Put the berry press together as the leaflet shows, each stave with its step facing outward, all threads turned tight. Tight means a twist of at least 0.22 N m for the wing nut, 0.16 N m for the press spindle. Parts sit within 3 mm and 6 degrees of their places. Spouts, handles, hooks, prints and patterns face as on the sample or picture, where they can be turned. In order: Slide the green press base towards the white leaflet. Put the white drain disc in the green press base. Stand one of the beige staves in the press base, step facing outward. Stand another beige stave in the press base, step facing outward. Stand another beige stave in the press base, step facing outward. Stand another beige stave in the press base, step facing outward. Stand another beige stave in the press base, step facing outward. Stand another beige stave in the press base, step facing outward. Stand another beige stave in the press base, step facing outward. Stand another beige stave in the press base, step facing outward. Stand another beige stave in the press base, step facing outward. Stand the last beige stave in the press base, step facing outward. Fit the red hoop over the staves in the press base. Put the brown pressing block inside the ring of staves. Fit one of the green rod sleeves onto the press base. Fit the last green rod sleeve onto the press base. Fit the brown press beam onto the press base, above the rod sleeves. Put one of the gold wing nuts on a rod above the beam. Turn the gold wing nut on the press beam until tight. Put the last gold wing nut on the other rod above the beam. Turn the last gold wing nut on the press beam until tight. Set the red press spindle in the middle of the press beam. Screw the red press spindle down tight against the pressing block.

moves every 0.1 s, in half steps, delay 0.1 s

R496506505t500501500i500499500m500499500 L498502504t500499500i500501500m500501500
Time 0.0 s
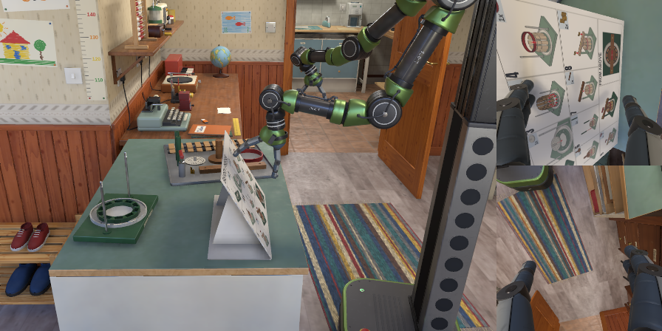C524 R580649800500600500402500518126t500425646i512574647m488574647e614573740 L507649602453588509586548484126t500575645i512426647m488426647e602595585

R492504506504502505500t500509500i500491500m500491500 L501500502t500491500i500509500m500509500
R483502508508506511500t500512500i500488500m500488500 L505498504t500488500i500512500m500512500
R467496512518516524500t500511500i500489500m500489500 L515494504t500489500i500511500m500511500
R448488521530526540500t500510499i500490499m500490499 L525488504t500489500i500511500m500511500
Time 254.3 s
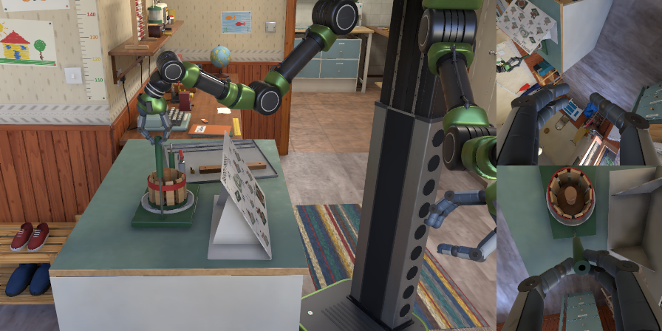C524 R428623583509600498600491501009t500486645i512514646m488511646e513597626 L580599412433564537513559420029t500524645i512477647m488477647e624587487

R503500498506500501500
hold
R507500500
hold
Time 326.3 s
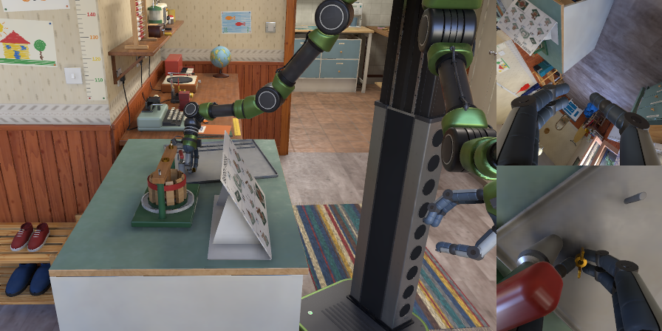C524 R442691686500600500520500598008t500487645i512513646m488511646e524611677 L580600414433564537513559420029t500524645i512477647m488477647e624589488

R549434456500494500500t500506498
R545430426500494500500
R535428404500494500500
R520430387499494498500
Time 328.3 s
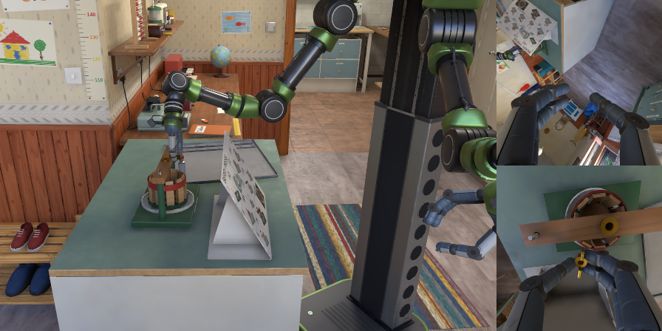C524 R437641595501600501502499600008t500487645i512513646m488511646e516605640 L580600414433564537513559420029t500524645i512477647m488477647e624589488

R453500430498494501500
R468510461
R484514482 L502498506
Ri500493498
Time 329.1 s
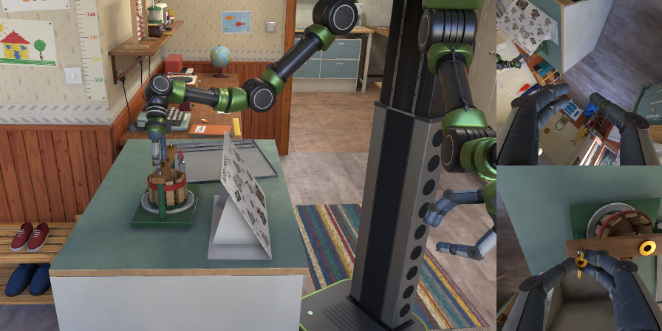C524 R429642582500600500499500600008t500487645i512513647m488511646e509597634 L580600414433564537513559420029t500524645i512477647m488477647e624589489

hold
R502500503
hold
hold
hold
hold
R504500505
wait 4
R502498503
hold
R504500505i500492497
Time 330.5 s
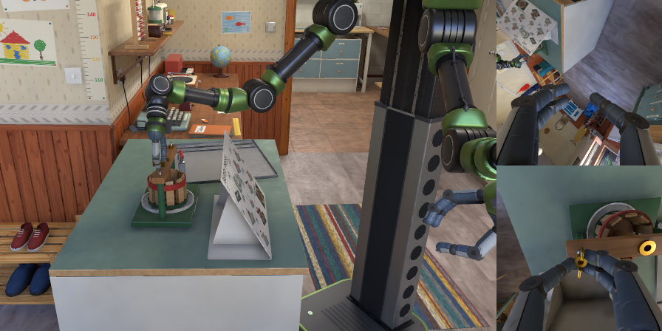C524 R429642582500600500499500600008t500487645i512513647m488511646e509598634 L580600414433564537513559420029t500524645i512477647m488477647e624589488

hold
R504506505
R504508505
R504512505
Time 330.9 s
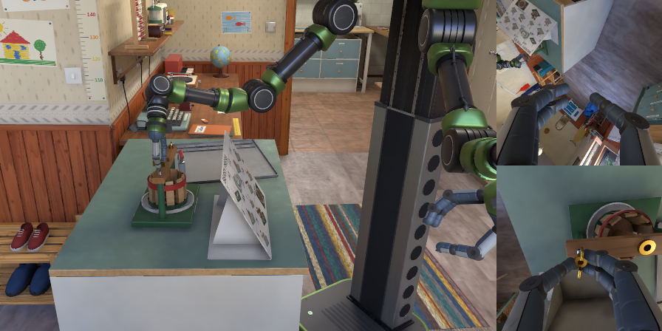C524 R429642583500600500499500600008t500487645i512513647m488511646e510598634 L580600414433564537513559420029t500524645i512477647m488477647e624589488

R502514503
R501514504
R502514503
R502500503 L500500507
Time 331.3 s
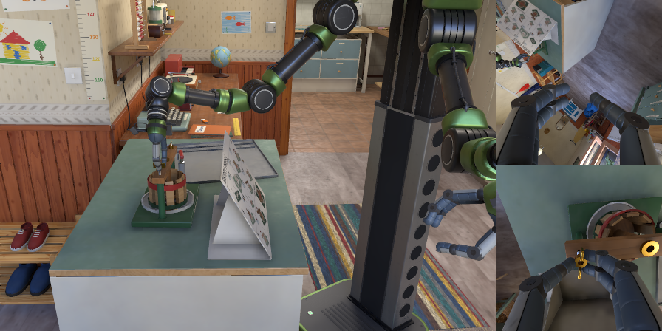C524 R429643583500600500499500600008t500487645i512513646m488511646e510598634 L580600414433564537513559420029t500524645i512477647m488477647e624589488

Rm500497500
L499500506
hold
hold
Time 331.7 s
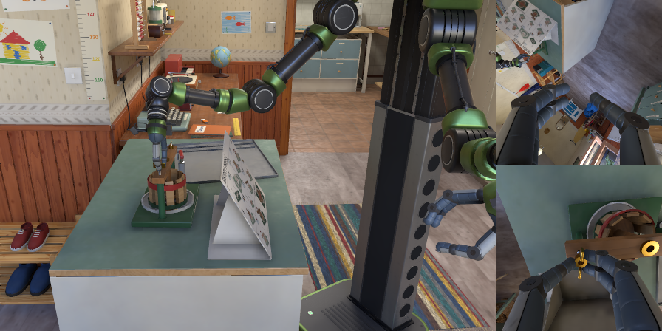C524 R429643583500600500499500600008t500487645i512513646m488511646e510598634 L580600414433564537513559420029t500524645i512477647m488477647e624589489

hold
R501500504
R498500504
R497502502
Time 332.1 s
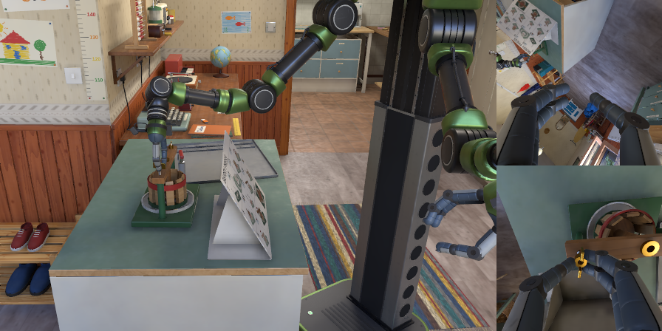C524 R429643583500600500499500600008t500487645i512513646m488511647e510598634 L580600414433564537513559420029t500524645i512477647m488477647e624589489

R500502500
R506502501
R508502501
R509502506
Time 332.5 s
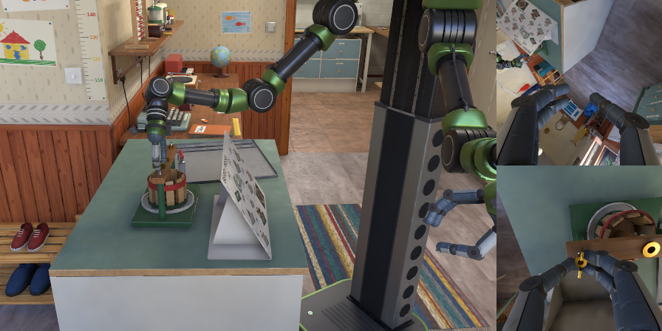C524 R429644582500600500499500600008t500487645i512513646m488511647e510598634 L580600414433564537513559420029t500524645i512477647m488477647e624589489

R506500508
R504500509
R500500510t500505498i500494497
R499500508i500493497
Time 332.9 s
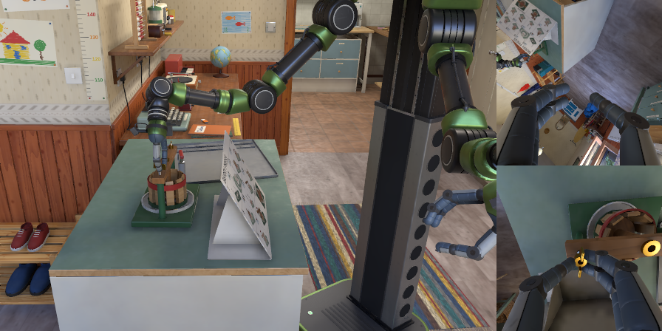C524 R430644583500600500499500600008t500487645i512513646m488511647e510599635 L580600414433564537513559420029t500524645i512477647m488477647e624589489

R498500507
R498500504t500507498
R501500502
hold
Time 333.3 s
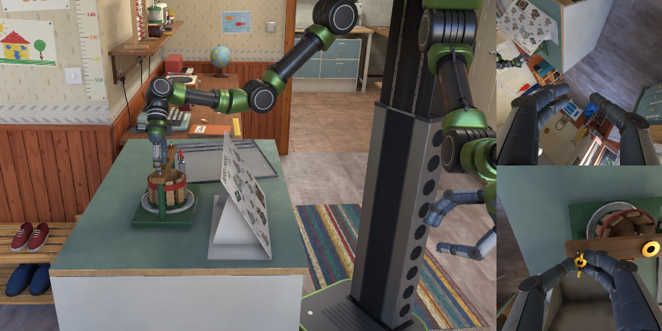C524 R429644583501600500499500600008t500486645i512512646m488510647e510598634 L580600414433564537513559420029t500524645i512477647m488477647e624589489

R502502503
hold
hold
hold
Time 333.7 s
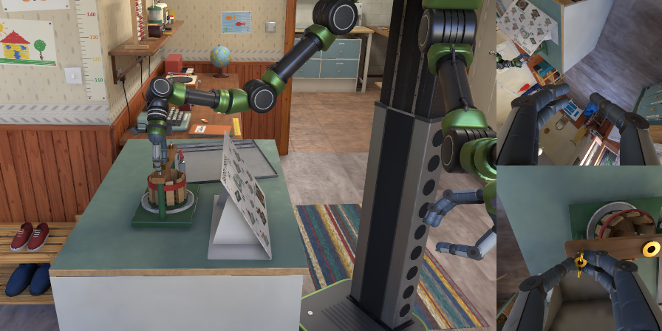C524 R429644583500600500499500600008t500486646i512512646m488510647e510598634 L580600414433564537513559420029t500524645i512477647m488477647e624589489

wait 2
R502504503
R502508503
R502510503
R504512505
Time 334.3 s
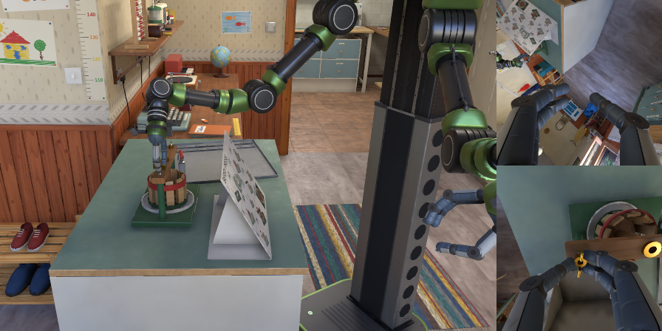C524 R429645582500600500499500600008t500487646i512512646m488510647e510598634 L580600414433564537513559420029t500524645i512477647m488477647e624589489

R504512505
R502512506
R501512504
R501512504
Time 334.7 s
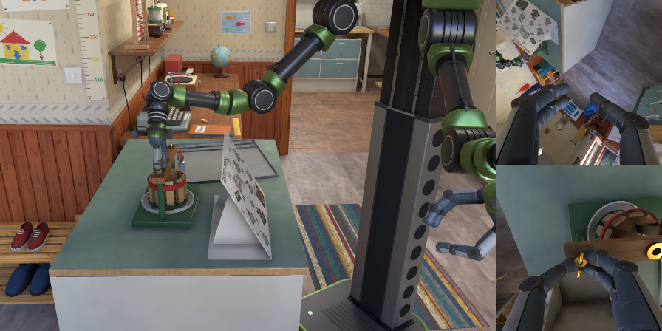C524 R429646582500600500499500600008t500486646i512512646m488510647e510599634 L580600414433564537513559420029t500524645i512477647m488477647e624589489

hold
R504506505
hold
hold
R502506506500516500500
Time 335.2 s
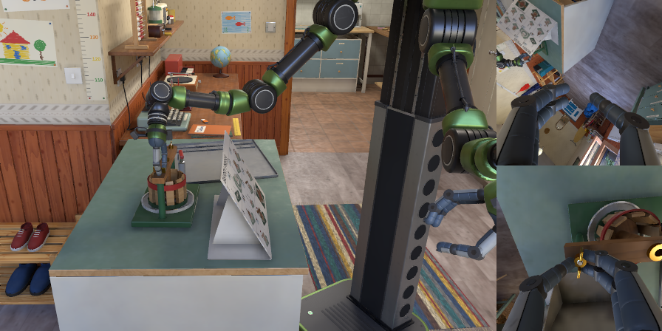C524 R429647582500600500499500600007t500486646i512512646m488510646e510598634 L580600414433564537513559420029t500524645i512477647m488477647e624589489

R502506506500534500500
R502506506500546500500
R502504506500548500500t500507497i500495498
R502504506500536500500
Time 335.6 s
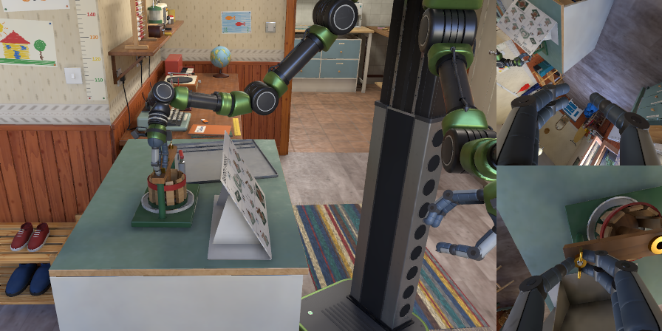C524 R429647582500600500516500599007t500486646i512512646m488510646e513601635 L580600414433564537513559420029t500524645i512477647m488477647e624589489

hold
hold
hold
hold
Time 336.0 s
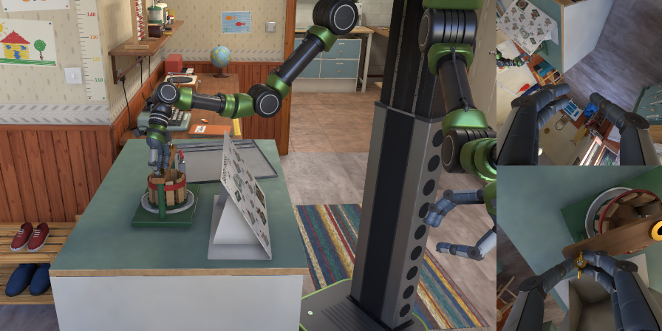C524 R429647582500600500527500596007t500486645i512512646m488510646e514602635 L580600414433564537513559420029t500524645i512477647m488477647e624589489

Rt500505498i500497499
Rt500502500i500499500m500499500
R502502506t500499500i500501500m500501500
Rt500498500i500502500m500502500
Rt500497500i500504500m500504500
Rt500496500i500505500m500505500
R502498503t500494499i500506500m500508500
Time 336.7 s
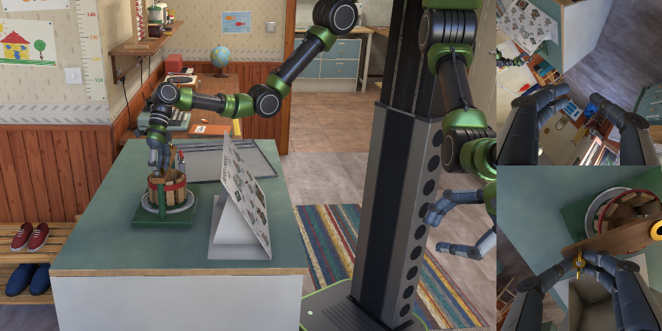C524 R429647583500600500528500596014t500483646i512515646m488512646e514603635 L580600414433564537513559420029t500524645i512477647m488477647e624589489

R502492503m500507500
R502490503t500498500i500503501
R502488503
hold
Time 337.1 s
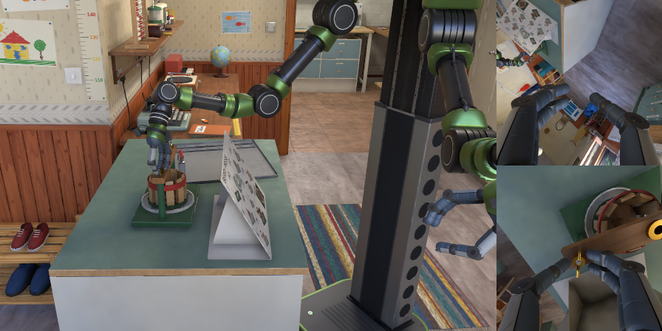C524 R429646583500600500528500596025t500478645i512520646m488520646e514603635 L580600414433564537513559420029t500524645i512477647m488477647e624589489

hold
hold
hold
R496498515t500493500i500508500m500508500
R492498529
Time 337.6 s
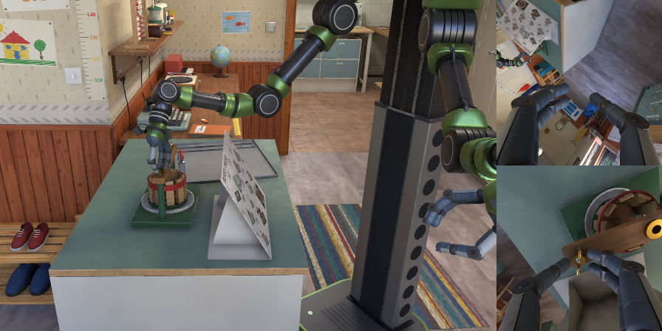C524 R429646583500600500528500596027t500477645i512521647m488522646e514602635 L580600414433564537513559420029t500524645i512477647m488477647e624589489

R485496544t500494500
R483498550
R496500558
R517502560
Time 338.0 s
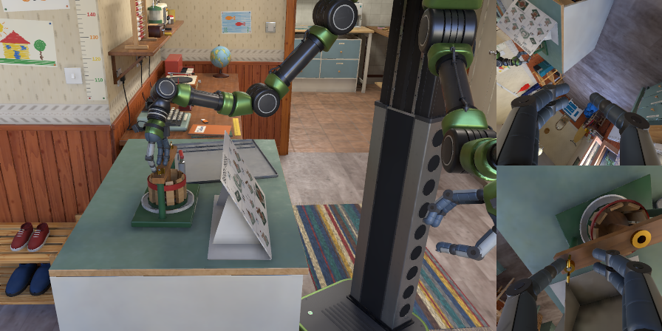C524 R427645589500600500528500596039t500471646i512528647m488528646e513602637 L580600414433564537513559420029t500524645i512477647m488477647e624589489

R544502545
R560502520
R558502484t500504499
R539502456t500504499
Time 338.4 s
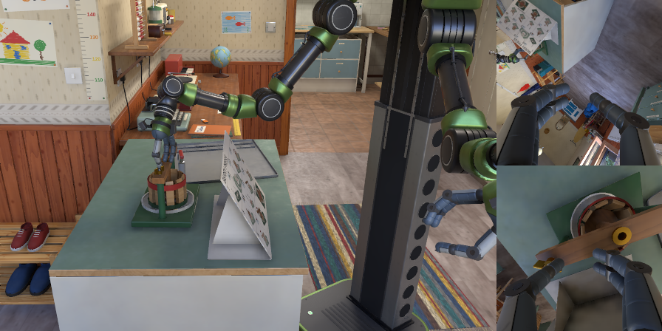C524 R434645594500600500528500596040t500471645i512528647m488528646e520609641 L580600414433564537513559420029t500524645i512477647m488477647e624589489

R505502444
R472502449
R449502478t500497501
R441502512t500494502
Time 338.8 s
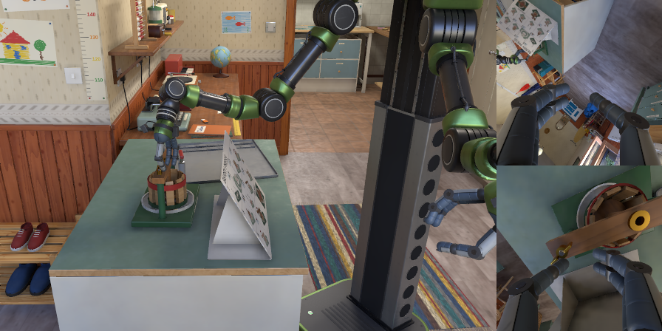C524 R433645587500600500528500596034t500476644i512528647m488528646e519607638 L580600414433564537513559420029t500524645i512477647m488477647e624589489

R459502546t500493502
R485504564t500495501
R524502559
R550502540t500503500
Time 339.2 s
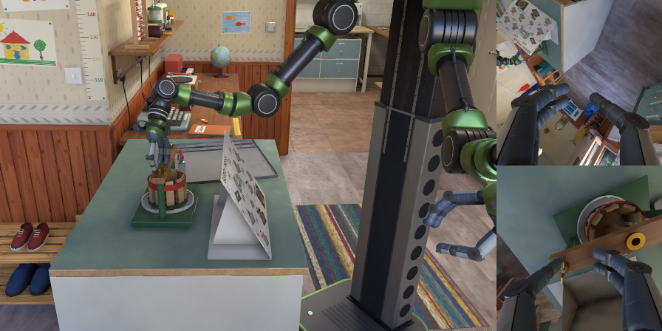C524 R428645593500600500527500596046t500465646i512528647m488528646e515604640 L580600414433564537513559420029t500524645i512477647m488477647e624589489

R561502504t500505499
R556504468t500506499
R525500446t500504499
R490502440
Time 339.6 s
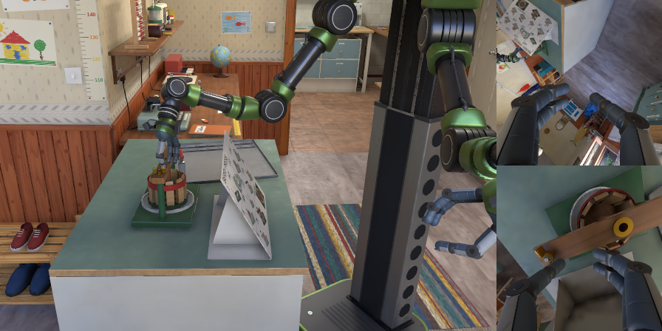C524 R435645592500600500528500596039t500472645i512528647m488528646e520609641 L580600415433564537513559420029t500524645i512477647m488477647e624589489

R458504464
R441504494t500497501
R450502533t500496501
R469500558t500496501
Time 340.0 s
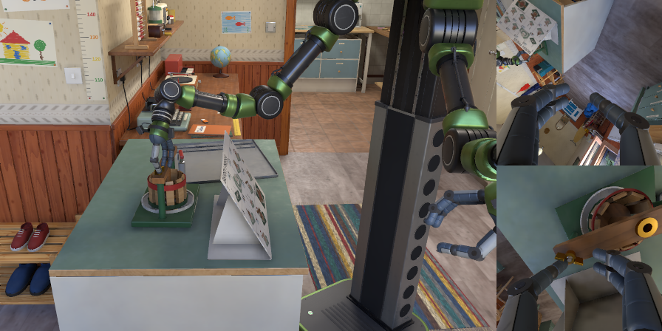C524 R429646587500600500527500596040t500471645i512528647m488528646e514603637 L580600414433564537513559420029t500524645i512477647m488477647e624589489

R508502564t500498500
R538502554t500501500
R558502521t500503500
R562502486t500505500
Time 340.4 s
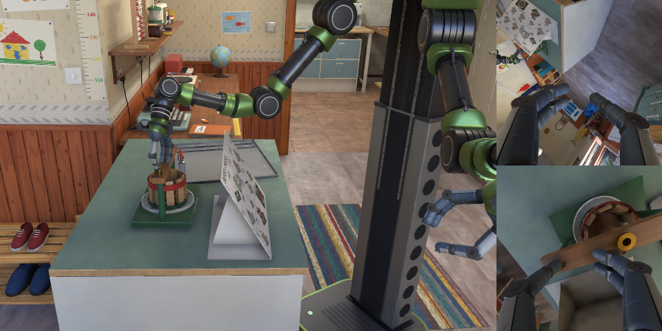C524 R431646595500600500528500596043t500467646i512528647m488528646e518607641 L580600414433564537513559420029t500524645i512477647m488477647e624589489

R539502456t500505499
R508502441
R471502454
R446502478t500497501
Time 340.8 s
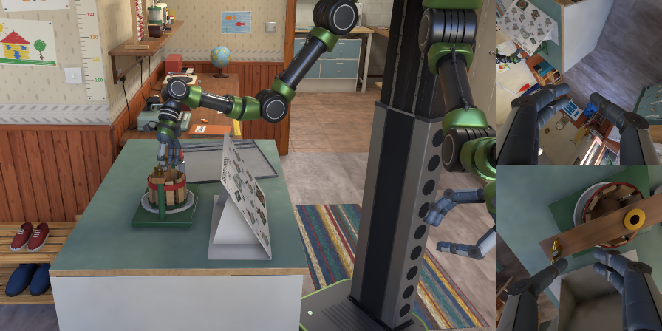C524 R434646587500600500528500596035t500475644i512528647m488528646e519607638 L580600414433564537513559420029t500524645i512477647m488477647e624589489

R444502515
R458502547t500495501
R490502563t500496501
R522502563t500499500
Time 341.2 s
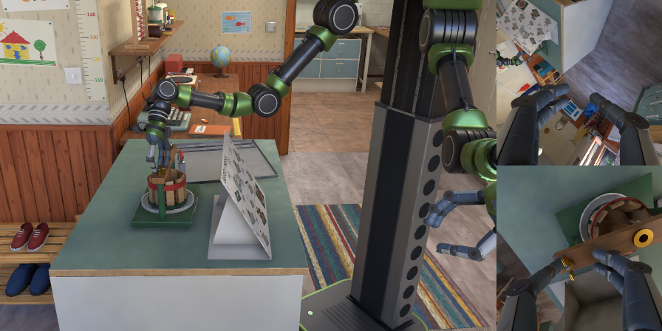C524 R427646590500600500527500596043t500468646i512528647m488528646e514603638 L580600414433564537513559420029t500524645i512477647m488477647e624589489

R550502537t500502500
R562502506t500505499
R554504469t500506499
R528502447t500504499
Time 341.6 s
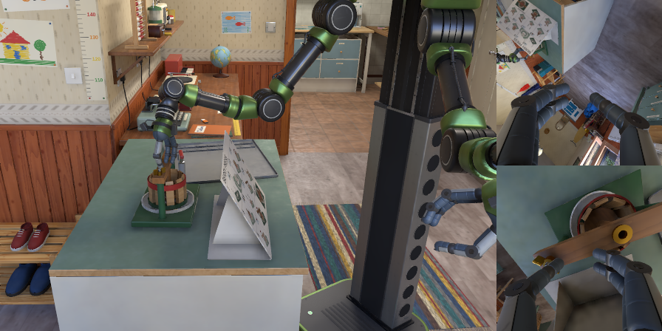C524 R434646593500600500528500596040t500471645i512528647m488528646e520609641 L580600415433564537513559420029t500524645i512477647m488477647e624589489

R489502446
R458502461
R446502498t500496501
R449502528t500495501
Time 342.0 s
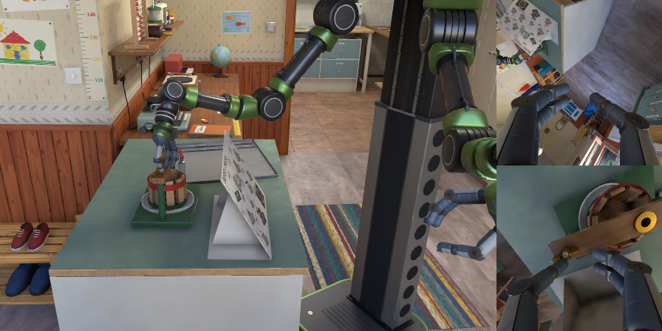C524 R432646586500600500527500596036t500475644i512528647m488528646e518606637 L580600414433564537513559420029t500524645i512477647m488477647e624589489

R466500538t500495501
hold
R495500516
hold
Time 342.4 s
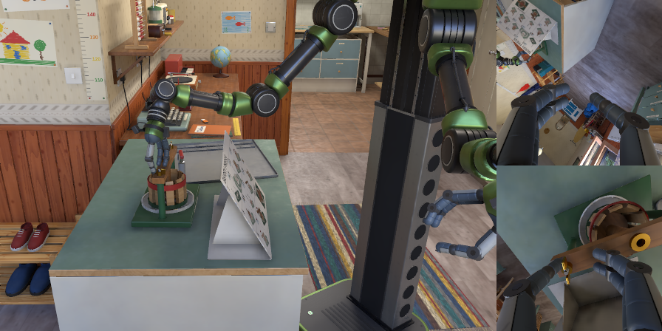C524 R427646589500600500527500596043t500468646i512528647m488528646e513602638 L580600414433564537513559420029t500524645i512477647m488477647e624589489

Rt500503500
Rt500504500
R501502512t500505499
R499502518t500505499
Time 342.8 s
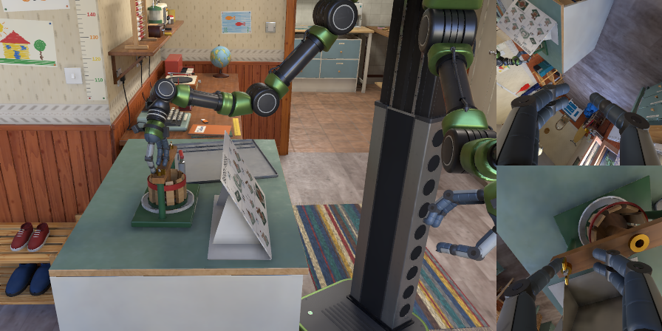C524 R426646589500600500527500596043t500468646i512528647m488528646e513602638 L580600414433564537513559420029t500524645i512477647m488477647e624589489

R499502526t500505499
R503504530t500505499
R508504531t500506499
R514506529
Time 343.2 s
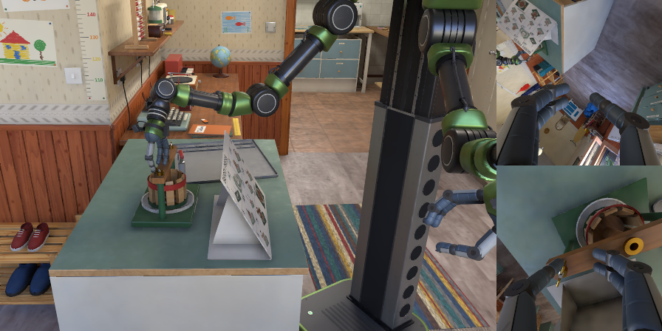C524 R426647593500600500527500596042t500469646i512528647m488528646e513603639 L580600414433564537513559420029t500524645i512477647m488477647e624589489

R518506527
R521508524t500507499
R521510522t500509498
R520510517t500511498
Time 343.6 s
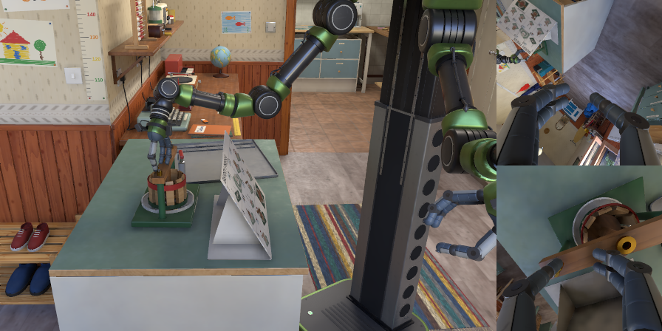C524 R428647595499600500528501596045t500466646i512528647m488528646e515605641 L580600414433564537513559420029t500524645i512477647m488477647e624589489

R519510516500500497500t500512498
Rt500514498
Rt500515497
Rt500516497
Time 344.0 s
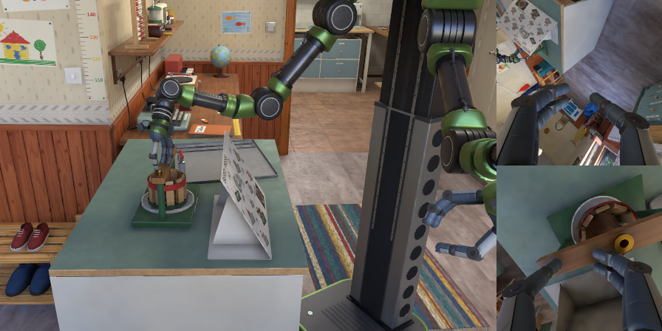C524 R429647595499600499529501596046t500465646i512528647m488528646e517606641 L580600414433564537513559420029t500524645i512477647m488477647e624589489

Rt500517497
Rt500518497
Rt500512498i500498500m500498500
R508502511t500508499
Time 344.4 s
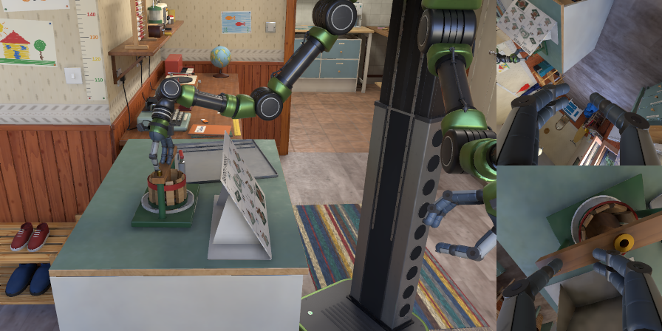C524 R429647595499600499529501596044t500467646i512528647m488528646e517607641 L580600414433564537513559420029t500524645i512477647m488477647e624589489

R504494512t500504499
R499478518503500498500t500513497i500493498m500493498
R493462530502506499500t500523493i500486496m500487496
R492452556502516499500t500530490i500481494m500482494
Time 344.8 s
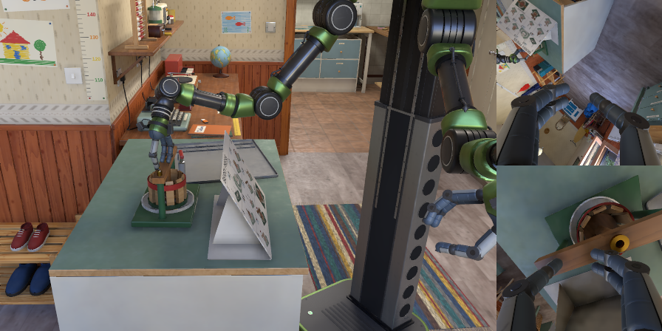C524 R429645597500600500529500596035t500471645i512523646m488523646e516606642 L580600414433564537513559420029t500524645i512477647m488477647e624589489

R492452583502526499500t500496502i500505502m500505502
R497462610500534497500t500487505
R504472625500538497500
R509480636502542499500i500506501
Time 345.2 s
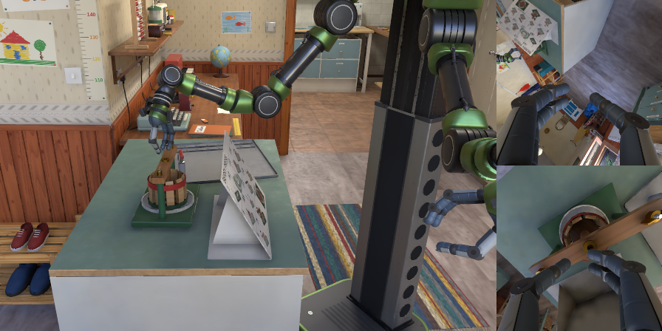C524 R428638610501600500543499590029t500476645i512522646m488523646e516606646 L580600414433564537513559420029t500524645i512477647m488477647e624589489

R512482639502542499500
R513490638503542498500
R513494638503542498500
R513504638503542498500
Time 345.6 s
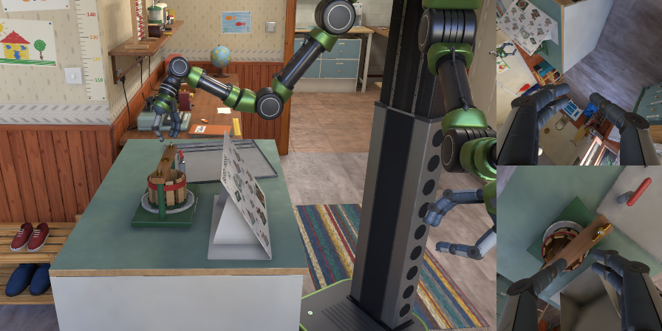C524 R429635632502600501563498578035t500473645i512526647m488525647e519610654 L580600414433564537513559420029t500524645i512477647m488477647e624589489

R513510638502542499500
R512522636502542499500
R513532633502542499500
R512548626503542498500
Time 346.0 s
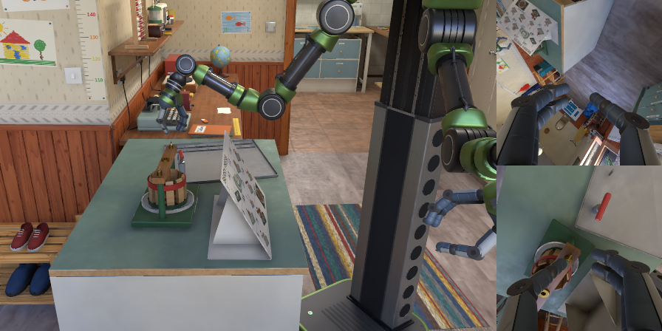C524 R431637656503600501581497558035t500473645i512526647m488525647e524614663 L580600414433564537513559420029t500524645i512477647m488477647e624589489

R512564619503542498500
R510582603503542498500
R508598584503542498500
R506606558502538499500
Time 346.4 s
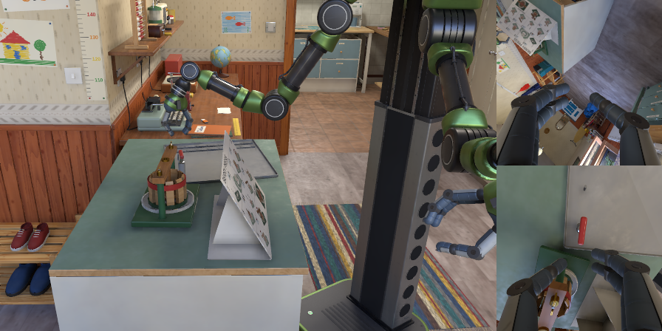C524 R432647672505600501592495540035t500473645i512526647m488525647e527615667 L580600414433564537513559420029t500524645i512477647m488477647e624589488

R504602539502530499500
R504580522503520500500
R501552512
R501528504501504502500
